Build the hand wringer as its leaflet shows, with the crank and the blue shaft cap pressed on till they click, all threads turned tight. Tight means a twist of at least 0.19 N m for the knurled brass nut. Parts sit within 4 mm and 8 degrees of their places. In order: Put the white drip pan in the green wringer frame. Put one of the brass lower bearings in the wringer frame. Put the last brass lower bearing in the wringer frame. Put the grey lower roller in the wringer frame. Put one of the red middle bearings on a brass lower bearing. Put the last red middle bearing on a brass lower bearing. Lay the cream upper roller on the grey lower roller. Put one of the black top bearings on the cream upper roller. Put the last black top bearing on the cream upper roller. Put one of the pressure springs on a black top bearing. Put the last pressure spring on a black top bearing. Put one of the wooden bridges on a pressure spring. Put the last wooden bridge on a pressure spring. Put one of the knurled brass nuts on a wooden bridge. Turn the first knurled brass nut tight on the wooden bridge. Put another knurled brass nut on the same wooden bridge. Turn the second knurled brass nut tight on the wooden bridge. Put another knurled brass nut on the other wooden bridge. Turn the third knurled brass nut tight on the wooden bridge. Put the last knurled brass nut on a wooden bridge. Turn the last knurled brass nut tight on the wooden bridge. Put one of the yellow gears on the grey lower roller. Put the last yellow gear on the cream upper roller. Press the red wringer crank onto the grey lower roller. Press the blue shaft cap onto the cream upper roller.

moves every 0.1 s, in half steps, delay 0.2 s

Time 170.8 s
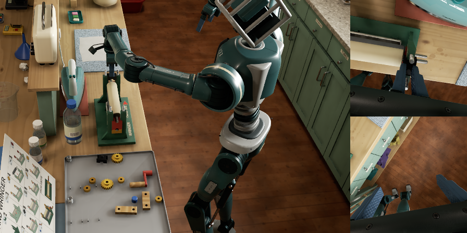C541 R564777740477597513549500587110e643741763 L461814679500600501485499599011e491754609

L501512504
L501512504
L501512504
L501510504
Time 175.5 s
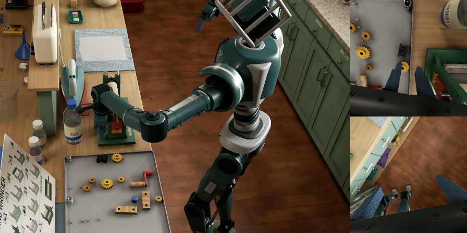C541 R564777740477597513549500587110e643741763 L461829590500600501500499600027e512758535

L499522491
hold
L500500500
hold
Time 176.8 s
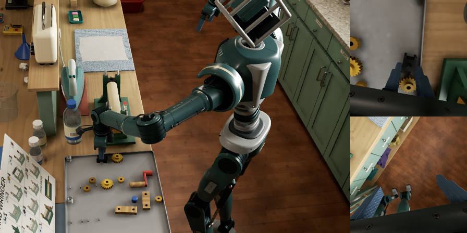C541 R564777740477597513549500587110e643741763 L461849586500600501503499600027e510761537

hold
hold
L500500500500500500472
hold
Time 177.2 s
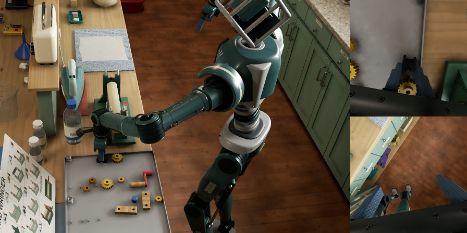C541 R564777740477597513549500587110e643741763 L461852586499600500503500600027e509762538

hold
hold
hold
hold
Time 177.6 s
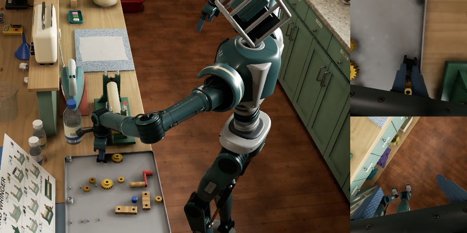C541 R564777740477597513549500587110e643741763 L461852586499600500503500600011e509762538

L501492498
L500480500
L501456503
L502432505498498499500
L504410512498496499500
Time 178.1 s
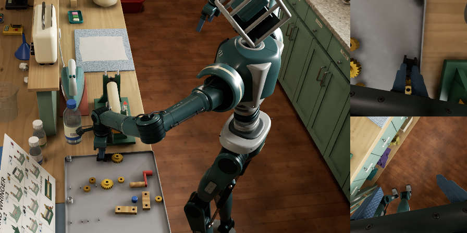C541 R564777740477597513549500587110e643741763 L461849586499600500503500600011e509762537

L508394520500492500500
L511386525500490500500
L511384525498490499500
L510384527499490497500
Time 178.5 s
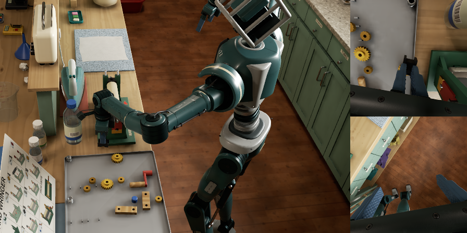C541 R564777740477597513549500587110e643741763 L463828589499600500498500600011e512758534

L512388534501488498500e486476516
L517408548500488500500e480472523
L525434563498490499500
L531470581498490499500
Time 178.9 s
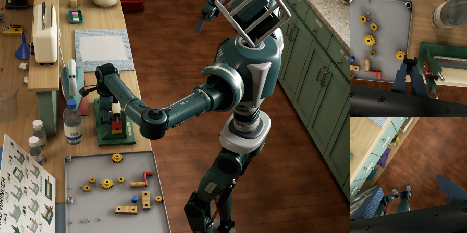C541 R564777740477597513549500587110e643741763 L465804596500600500490500599011e511754535

L531500587500490500500
L527512570501492498500
L516512546
L507508522502498501500
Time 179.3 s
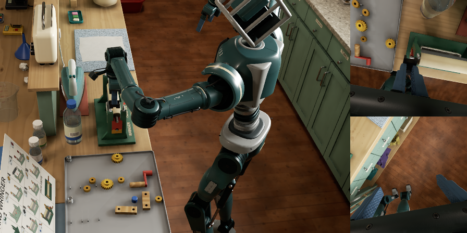C541 R564778740477597513549500587110e643741763 L471799613500600499482501598011e504750544

hold
hold
L500500500
hold
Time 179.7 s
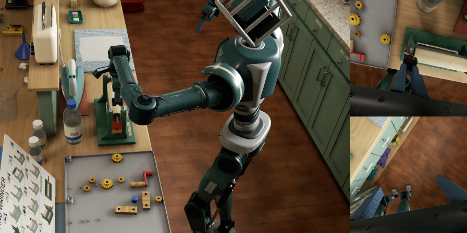C541 R564777740477597513549500587110e643741763 L473800617500600500481500598011e501750548

L500504500
L498510499
L498522499
L498532499
L500536500503500499500
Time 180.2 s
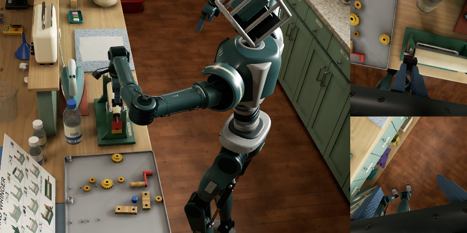C541 R564777740477597513549500587110e643741763 L473801618500600500481500598011e501751548

L500538500
L500536500
L500532500
L500526500
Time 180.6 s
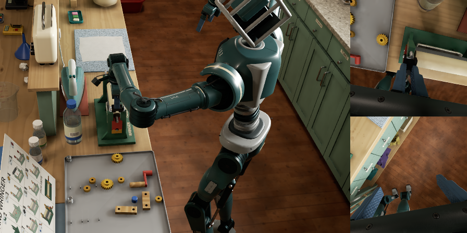C541 R564777740477597513549500587110e643741763 L473809617501600501481499598011e501753547

Re498500499 L501518498e500498500
L500510500
L500502500
hold
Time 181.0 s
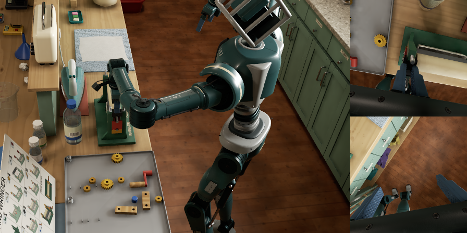C541 R564777740477597513549500587110e643741763 L473815617501600501481499598011e501754547

hold
L500502500
L500504500
L500508500
L500510500
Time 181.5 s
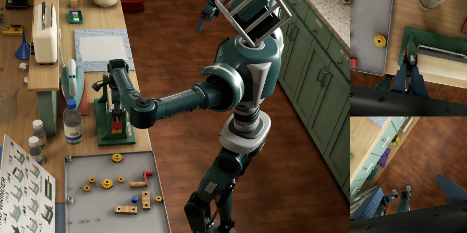C541 R564777740477597513549500587110e643741763 L473815617500600501481499598011e501754547

L500510500
L500510500
L500512500497498501500
L500512500
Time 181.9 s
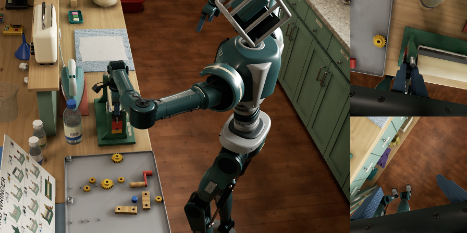C541 R564777740477597513549500587110e643741763 L473817617500600501481499598011e501755547

L500510500500500500500
L500510500
L498510499
L500510500
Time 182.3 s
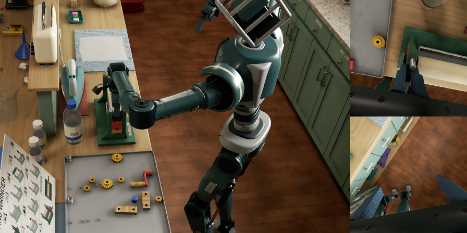C541 R564777740477597513549500587110e643741763 L473819617500600500480500598011e501755548

L500510500
L500510500
L500500500
hold
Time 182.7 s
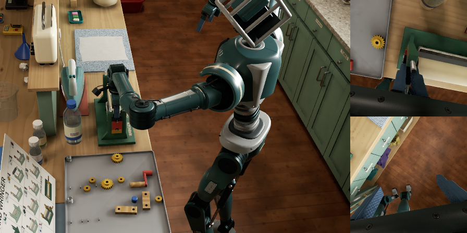C541 R564777740477597513549500587110e643741763 L472821617500600500480500598011e501756548

hold
hold
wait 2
L500500500500500500510
L500500500500500500507
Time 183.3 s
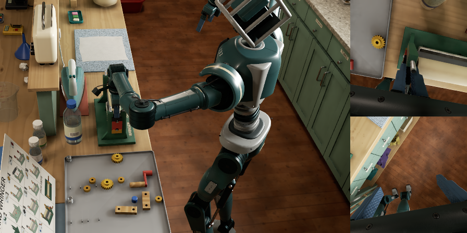C541 R564777740477597513549500587110e643741763 L472821617500600500480500598011e501756548

hold
hold
hold
L500488500
L500474500
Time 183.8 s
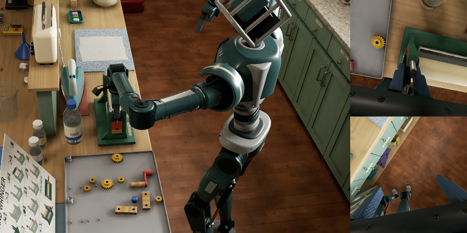C541 R564777740477597513549500587110e643741763 L472821617500600500480500598018e501756548

L500450500
L497430497500500500517
L482426483500496500500
L464434471498490499500
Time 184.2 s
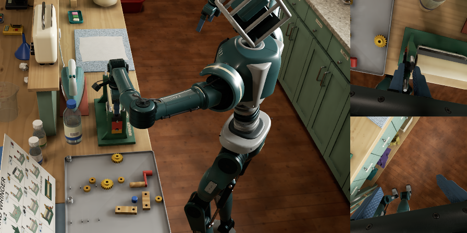C541 R564777740477597513549500587110e643741763 L472813617500600500480500598020e501755547

L438454453498486499500
L418474438500484500500
L406488428500480500500
L405498425500480500500e499496502
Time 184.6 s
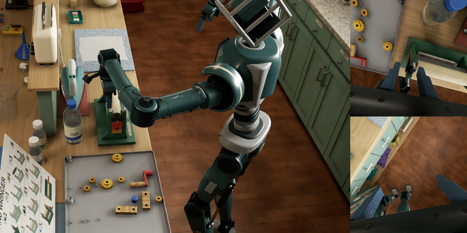C541 R564777740477597513549500587110e643741763 L462800609500600500473500596035e502751546

L408508428500480500500e492496512
L411518433499480502500e487502519
L428548446499478502500e487512519
L446578460499478502500e490520516
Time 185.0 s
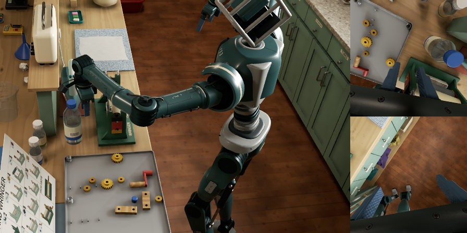C541 R564777740477597513549500587110e643741763 L442800593501600500458500591035e502751547

L463604472499480502500
L474616483500480500500
L479618487500480500500
L483612488499482502500
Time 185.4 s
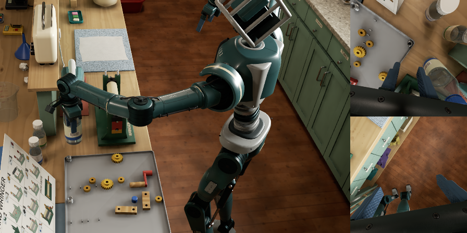C541 R564777740477597513549500587110e643741763 L432818585500600500445500583035e499755551

L488586492499486502500
L491556495500490500500
L494528498
hold
